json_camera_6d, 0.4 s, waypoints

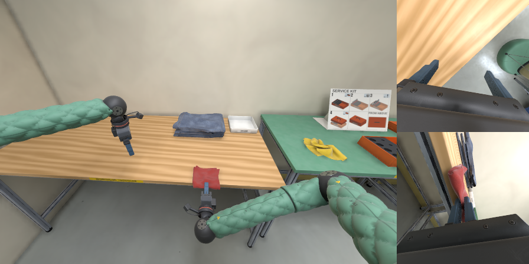R 41 276 768, 7 -52 85, 0 -85 -52, 9. L -332 63 728, 0 78 62, 45 55 -70, 109. Base. Head 3 33. Camera 1455, 0 -83 -55
{"right": {"position": [0.041, 0.276, 0.768], "rotation": [-0.998, -0.036, 0.054, 0.002, -0.851, -0.525], "gripper": 0.009}, "left": {"position": [-0.332, 0.063, 0.728], "rotation": [0.895, -0.281, 0.347, 0.447, 0.555, -0.702], "gripper": 0.109}, "base": [0.000, 0.000, 0.000], "head": [0.052, 0.574]}

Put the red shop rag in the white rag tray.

{"right": {"position": [0.041, 0.274, 0.766], "rotation": [-0.998, -0.036, 0.055, 0.002, -0.851, -0.525], "gripper": 0.009}, "left": {"position": [-0.332, 0.063, 0.728], "rotation": [0.895, -0.281, 0.347, 0.447, 0.555, -0.702], "gripper": 0.109}, "base": [0.000, 0.000, 0.000], "head": [0.051, 0.574]}
